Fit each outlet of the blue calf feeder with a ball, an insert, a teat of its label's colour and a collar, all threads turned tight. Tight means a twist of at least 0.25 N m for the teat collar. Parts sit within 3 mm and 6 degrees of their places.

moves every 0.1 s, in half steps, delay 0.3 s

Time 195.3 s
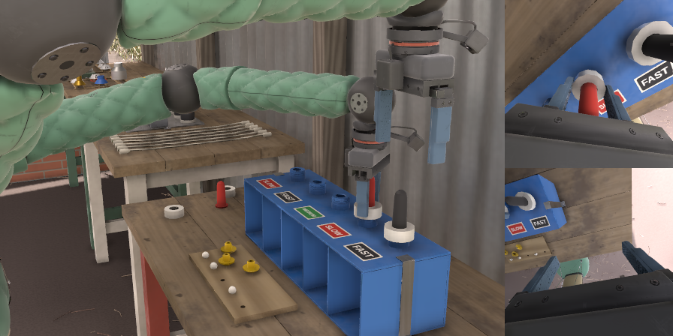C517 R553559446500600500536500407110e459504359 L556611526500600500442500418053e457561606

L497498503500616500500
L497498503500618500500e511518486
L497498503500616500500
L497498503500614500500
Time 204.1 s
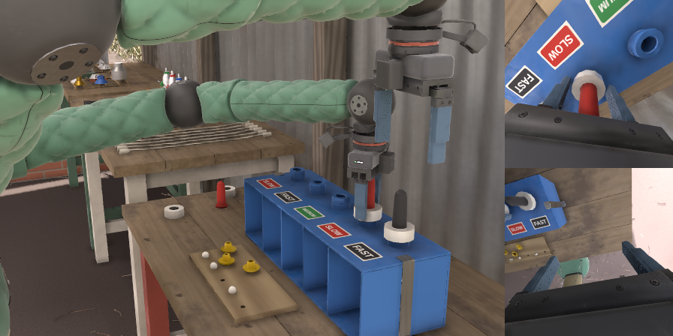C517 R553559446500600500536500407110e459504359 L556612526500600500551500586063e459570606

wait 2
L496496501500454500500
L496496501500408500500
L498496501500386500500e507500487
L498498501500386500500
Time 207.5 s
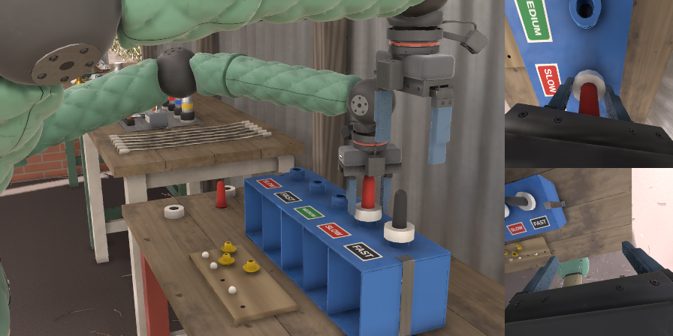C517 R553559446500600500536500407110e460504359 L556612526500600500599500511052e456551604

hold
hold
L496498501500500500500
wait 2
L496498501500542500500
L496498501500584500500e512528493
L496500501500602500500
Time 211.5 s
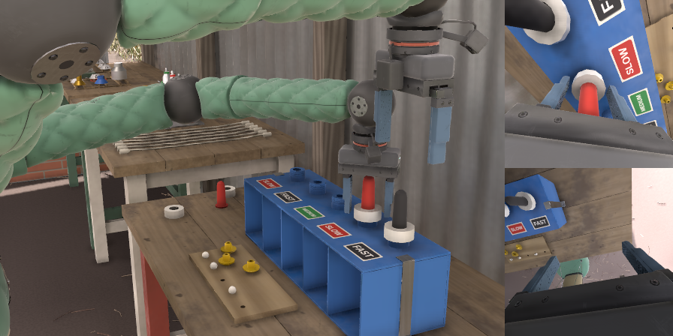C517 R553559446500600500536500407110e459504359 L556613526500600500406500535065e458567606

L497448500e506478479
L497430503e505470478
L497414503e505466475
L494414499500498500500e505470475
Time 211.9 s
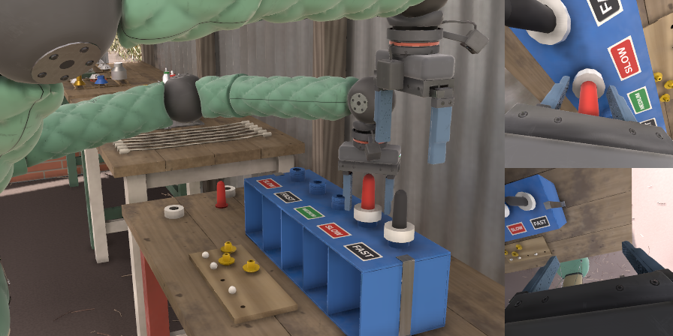C517 R553559446500600500536500407110e459504359 L556610526500600500406500535065e458566606

L489420499500484500500e501466479
L477440501500472500466
L459462500500464500500
L440480500500462500500
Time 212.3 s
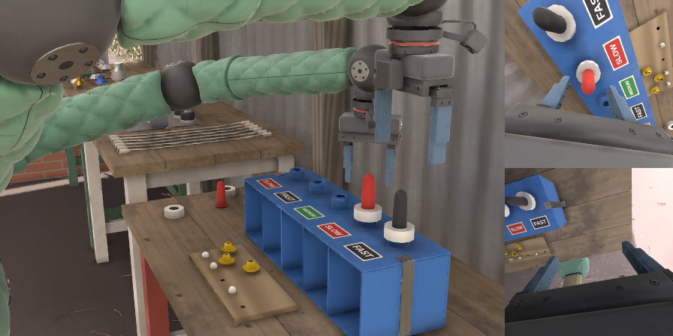C517 R553559446500600500536500407110e460504359 L556592526500600500406500534065e457555604

L420496500500460500500e477500542
L409506499500460500500e472502548
L411520498498462501500e476504543
L418534497498462501500
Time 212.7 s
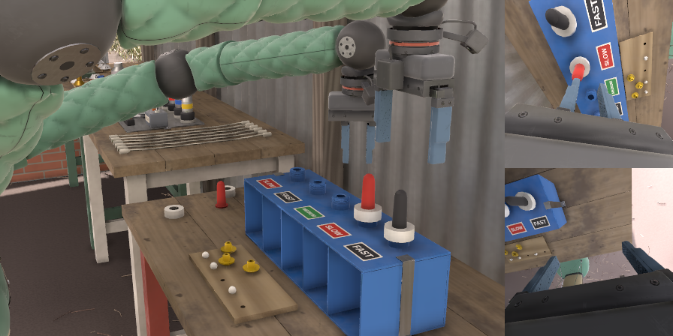C517 R553559446500600500536500407110e460504359 L547586525500600500400500508031e452552610

L422548496498462501500
L426558498498462501500
L425562499500462500500
L425562499500462500500e486520527
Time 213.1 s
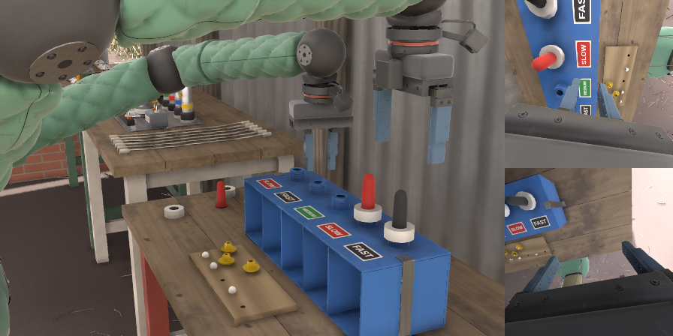C517 R553559446500600500536500407110e460504359 L529591525501600500402500480031e446553621

L423564498498462501500e484520528
L425562497498462501500
L429564498500460503500
L436564498501460502500
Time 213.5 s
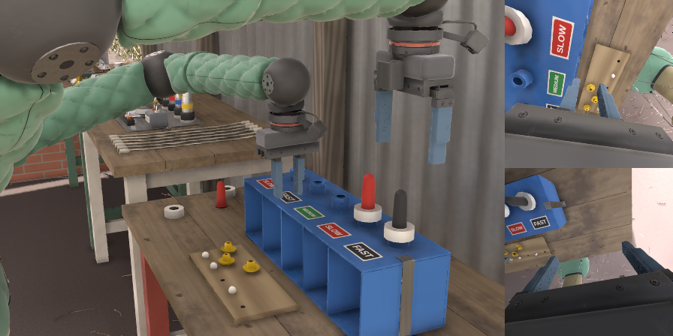C517 R553559446500600500536500407110e460504359 L513605524501600500412501453031e441556629

L446572500500462500500
L455582498500462500500e499538514
L460582499498462501500e500536510
L463578499500462500500
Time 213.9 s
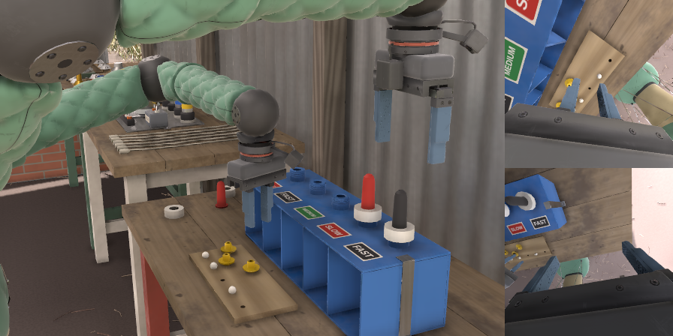C517 R553559446500600500536500407110e460504359 L500619523500600500429500430031e438561634

L467566501500462500500
L472552500500462500500
L483534501500462500500
L490520500500464500500
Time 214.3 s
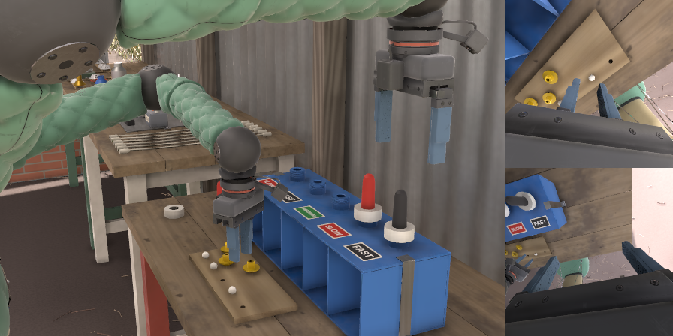C517 R553559446500600500536500407110e460504359 L492637523500600500451500413031e438567636

L496508501500478500500
hold
hold
L497506500
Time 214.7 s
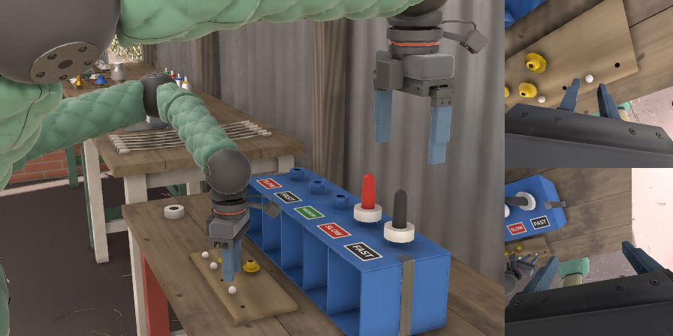C517 R553559446500600500536500407110e460504359 L489644523500600500476500403031e438570636

L497518500
L498528501e506518498
L498530501e506518498
L498524501499500498500e504520499
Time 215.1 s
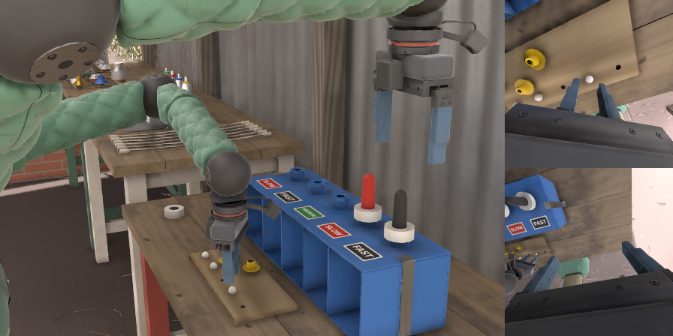C517 R553559446500600500536500407110e460504359 L489646523500600500477500403031e438572636

L497514500e504518499
L496506501e503508497
Le503504497
hold
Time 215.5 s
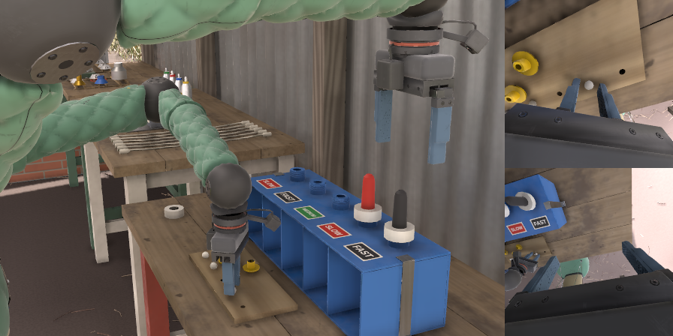C517 R553559446500600500536500407110e460504359 L489651523500600500477500403031e438574636

L500496500500500500477
hold
hold
hold
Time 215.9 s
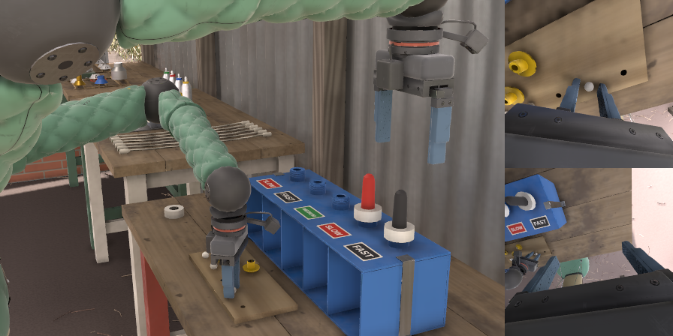C517 R553559446500600500536500407110e460504359 L489652523500600500477500403031e439574636

hold
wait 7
L498484501500496500500
L501466502500492500500
L513442507500488500500
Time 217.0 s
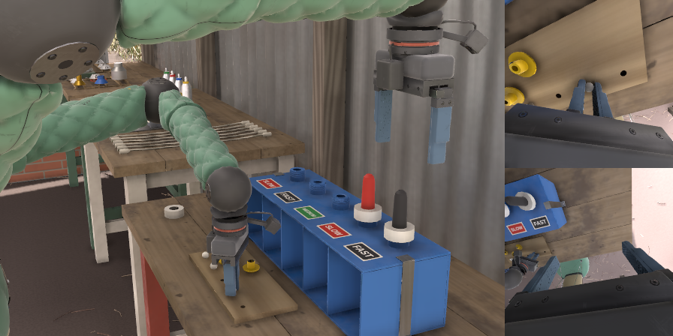C517 R553559446500600500536500407110e460504359 L489652523500600500477500403014e439574636

L526422513500484500500
L536406519500482500500
L542400523500482500500e495456494
L545400523500484500500e495456494
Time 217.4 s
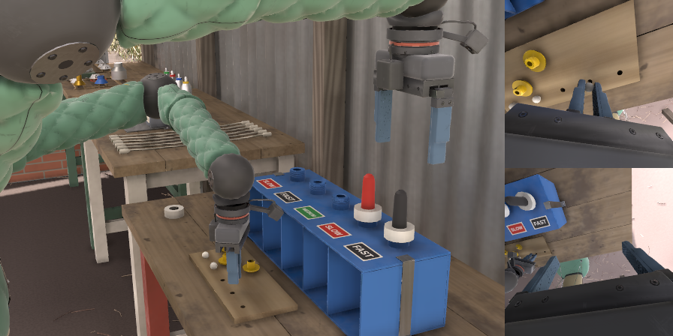C517 R553559446500600500536500407110e460504359 L491644524500600500483500401014e438571636

L547400523500484500500e498458488
L551416525500482500500e501468489
L564430531502482499500e506476485
L576452536502484499500e513490481
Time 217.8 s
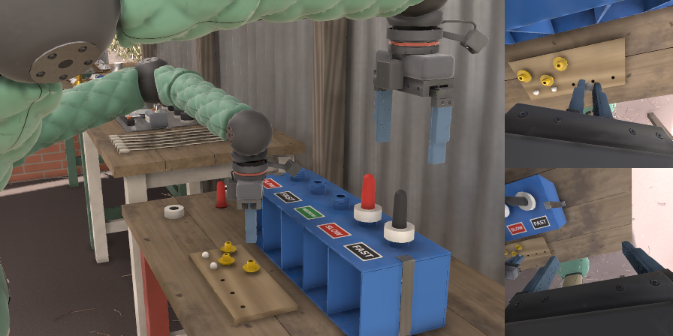C517 R553559446500600500536500407110e460504359 L502621529500600500497500400014e435558636

L589460543499482498500e518500480
L593466548499482498500e521502478
L596466548502482499500e526502471
L593466545502482499500e532498461
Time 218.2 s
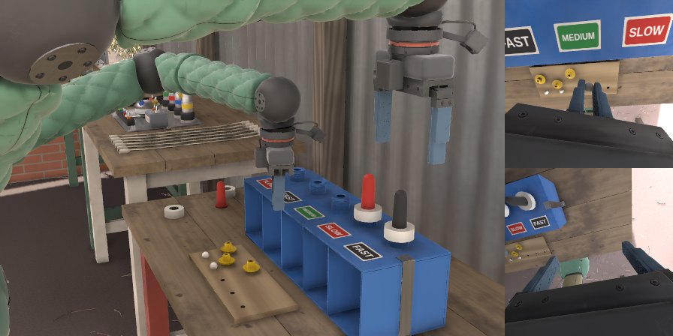C517 R553559446500600500536500407110e460504359 L518610536500600500510500401014e436554633

L588468542502482499500e532502461
L572478537500484497500e529504466
L555488530500484497500
L534500519500482497500
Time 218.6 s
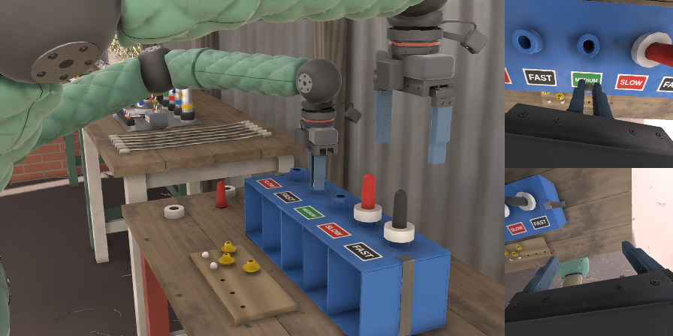C517 R553559446500600500536500407110e460504359 L538603546499600500523500403014e441552627

L515512509502484499500
L505510503500490500500
L498502501500496500500
hold
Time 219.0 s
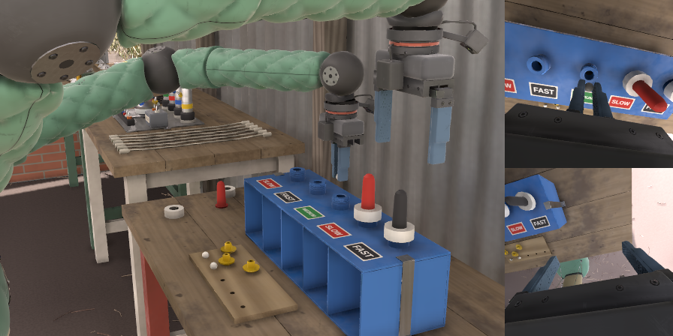C517 R553559446500600500536500407110e460504359 L547603550500600500535500406014e443553624

hold
hold
hold
L498508501
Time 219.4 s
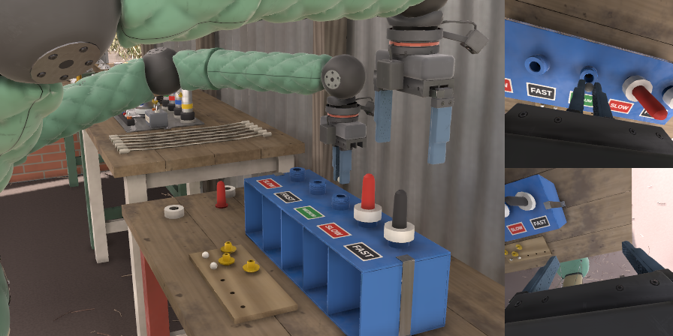C517 R553559446500600500536500407110e460504359 L547604550500600500537500407014e443553624

L497518500
L497528500
L497528503
L497522503
L498514501500500500516
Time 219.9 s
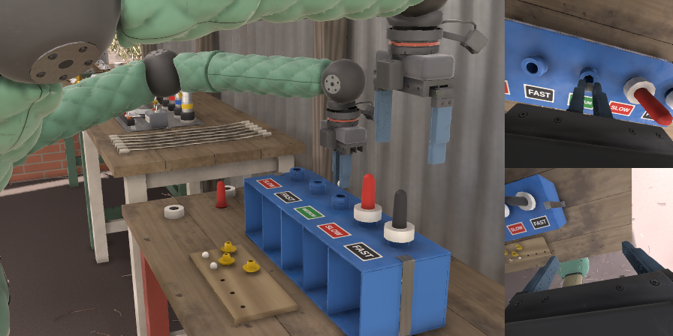C517 R553559446500600500536500407110e460504359 L547607550500600500537500407014e444554624

L497504500
Le508506491
hold
hold
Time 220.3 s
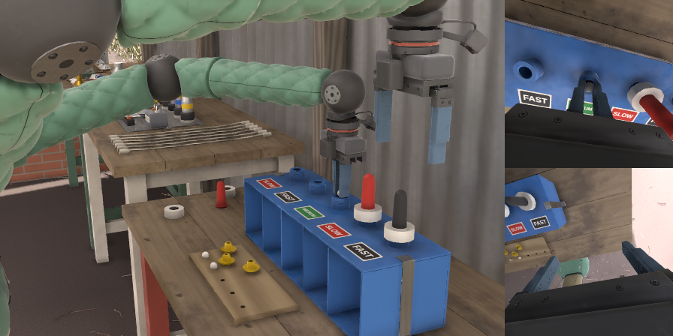C517 R553559446500600500536500407110e460504359 L547612550500600500537500407030e444557625

hold
hold
L496486501499500498505
L493472501
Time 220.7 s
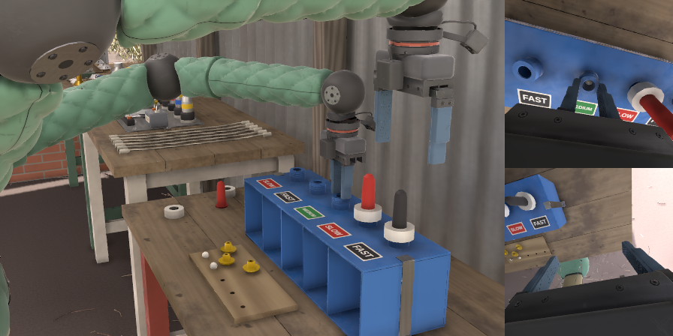C517 R553559446500600500536500407110e460504359 L547612550500600500537500407030e444557625

L479462499
L462462498e491484505
L441480497
L425500497
L411520498
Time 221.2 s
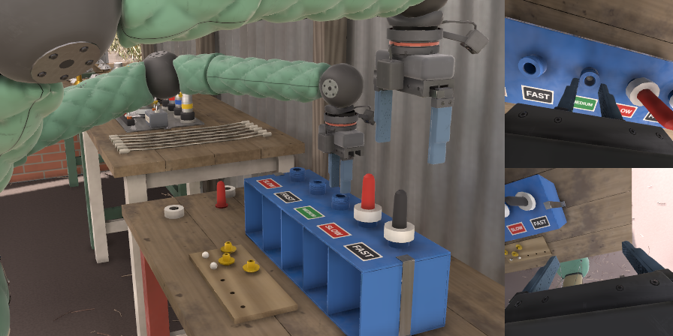C517 R553559446500600500536500407110e460504359 L544606550500600500537500407035e441553627

L404526496e469510538
L400530494e468508537
L398528492
L400530494
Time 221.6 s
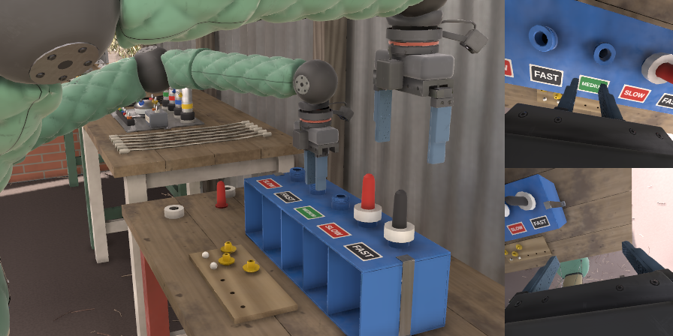C517 R553559446500600500536500407110e460504359 L528608549501600500537500407035e433553636

L408534495
L428548497e484522521
L451564496
L473580499
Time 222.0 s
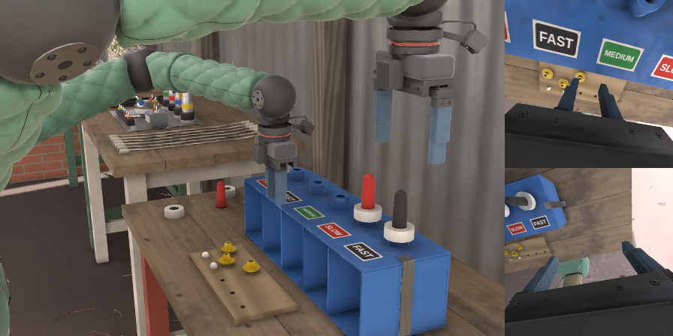C517 R553559446500600500536500407110e460504359 L508614547501600500537500407035e425556645

L487588500
L494582502
L496564501e513534497
L496544501
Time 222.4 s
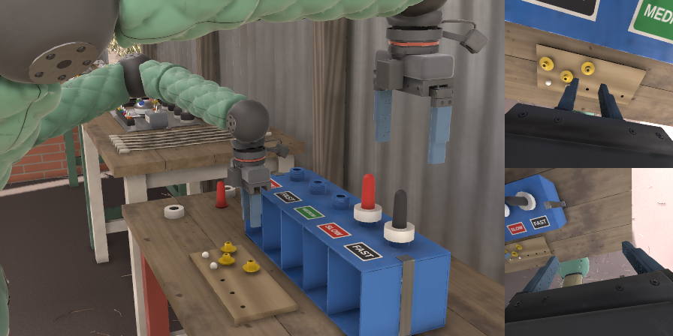C517 R553559446500600500536500407110e460504359 L499629546501600500537500407035e424563648

L497524500
L497510500
hold
hold
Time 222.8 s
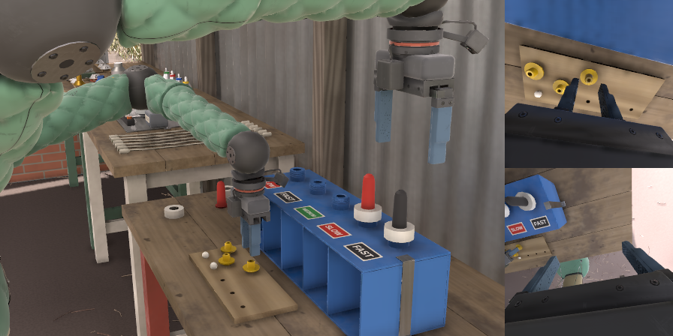C517 R553559446500600500536500407110e460504359 L498642547500600500537500407035e425568648

hold
L498504501
L498514501
L498524501
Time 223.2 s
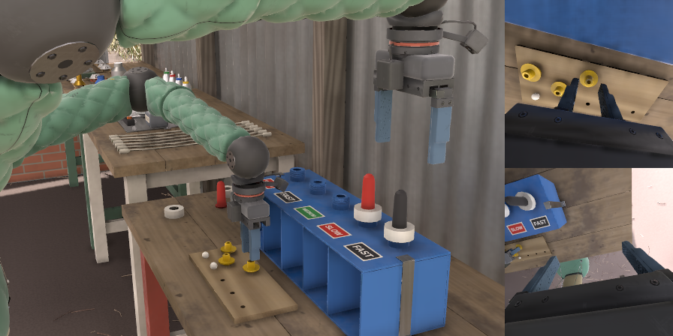C517 R553559446500600500536500407110e460504359 L498643547500600500537500407035e425568648

L498524501
L497518500
L497512500
hold
